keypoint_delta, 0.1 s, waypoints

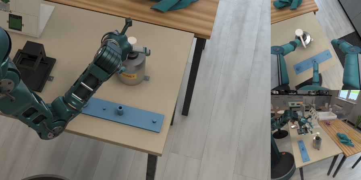R 2 1219 935, 43 81 40, 42 22 -88, 100, tips 0 -58 152, 50 29 153, -50 29 152. Base. Camera 2275, 1 84 54, 100 -1 0

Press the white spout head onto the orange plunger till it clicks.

R488510484511474515524478533t500501500i500500500m500500500 B500500500
